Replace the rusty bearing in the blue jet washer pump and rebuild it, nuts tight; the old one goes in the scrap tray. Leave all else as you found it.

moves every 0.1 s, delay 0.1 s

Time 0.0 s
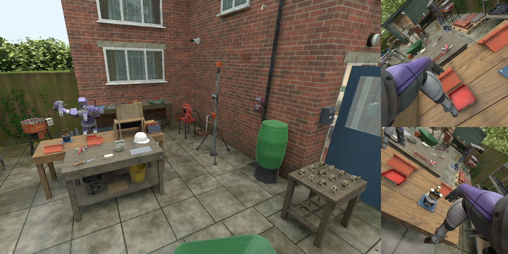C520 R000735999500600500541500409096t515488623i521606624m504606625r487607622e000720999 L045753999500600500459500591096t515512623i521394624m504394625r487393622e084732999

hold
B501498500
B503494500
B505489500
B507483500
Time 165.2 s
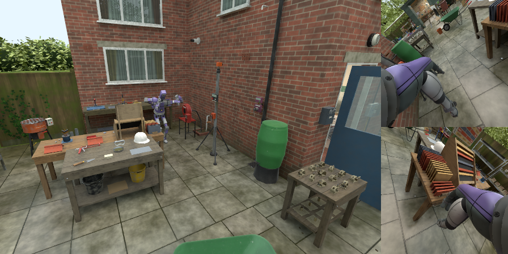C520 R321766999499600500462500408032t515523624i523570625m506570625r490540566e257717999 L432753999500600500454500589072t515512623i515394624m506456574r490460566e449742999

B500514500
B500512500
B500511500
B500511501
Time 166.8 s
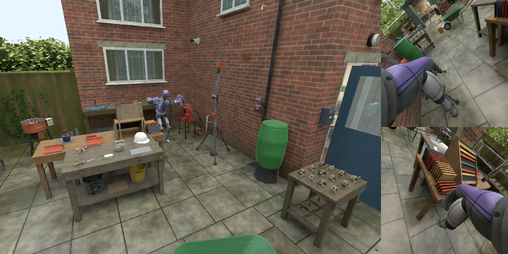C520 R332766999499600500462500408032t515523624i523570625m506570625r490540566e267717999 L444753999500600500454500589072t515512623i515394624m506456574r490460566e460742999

hold
R501502500501499500500
R503503501501497501500
R504505501502495501500
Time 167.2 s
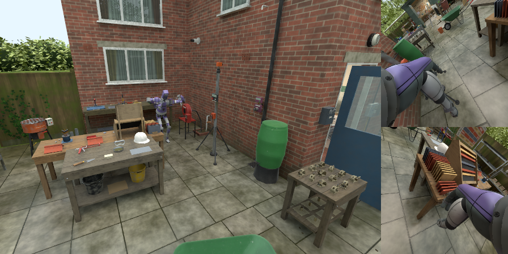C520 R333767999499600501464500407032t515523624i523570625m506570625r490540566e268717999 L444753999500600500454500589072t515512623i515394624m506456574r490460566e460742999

R506508501503493501500e502508495
R507510502504491501500e502512493
R509512502505489502500e503513492
R510514503506488502500e504514492
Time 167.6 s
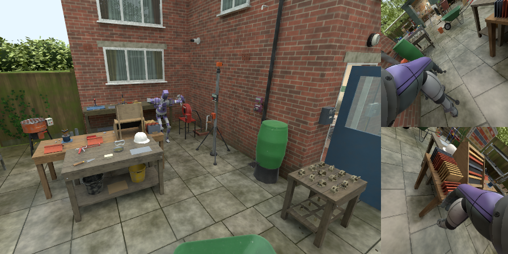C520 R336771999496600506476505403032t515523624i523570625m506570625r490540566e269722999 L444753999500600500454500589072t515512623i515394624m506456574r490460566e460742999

R511516504506486502500e504516492
R511517504506484502500e503517492
R512518505507482502500e503521491
R513519506507481501500e503524491
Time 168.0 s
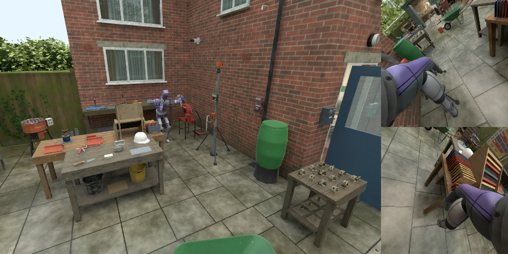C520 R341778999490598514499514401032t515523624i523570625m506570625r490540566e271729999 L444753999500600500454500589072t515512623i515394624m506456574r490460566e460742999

R513521506507480501500e502525492
R512522506507479500500e500528493
R512523506507478500500e500531493
R511524506507478499500e500530496
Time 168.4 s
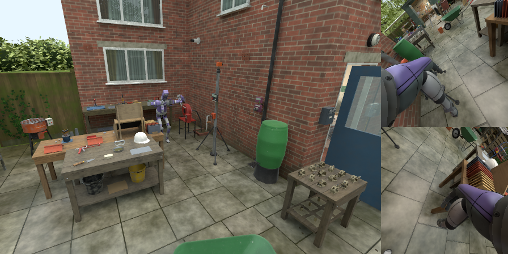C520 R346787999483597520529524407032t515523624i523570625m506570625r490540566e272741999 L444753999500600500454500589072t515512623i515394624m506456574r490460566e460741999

R511525507506477498500e498534497
R510525506505477498500e498534499
R509525506504476497500e497535501
R508526505503476496500e495536504
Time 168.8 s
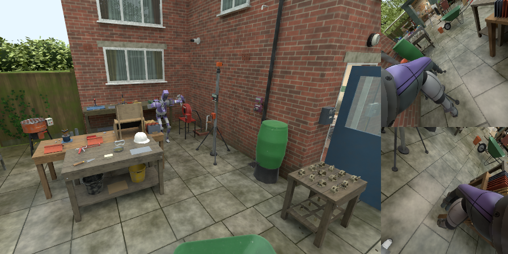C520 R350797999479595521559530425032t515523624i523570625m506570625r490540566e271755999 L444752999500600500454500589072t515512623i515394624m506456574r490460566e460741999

R505528504502476496500e493539506
R504526502500477495500e492536509
R501528502499478495500e491535511
R500528501498480495500e491536514
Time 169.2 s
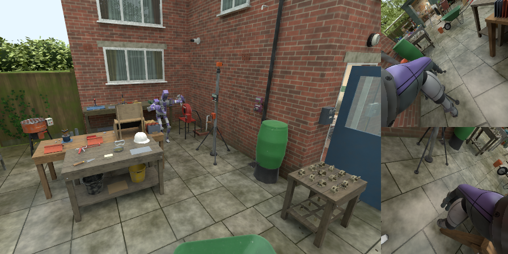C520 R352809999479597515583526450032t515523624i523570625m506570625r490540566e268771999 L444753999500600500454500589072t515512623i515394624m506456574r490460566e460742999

R500530501498484495500e491537516
R500530501498490495500e493535518
R501532502499496495500e494536520
R503532504501504495500e497537522
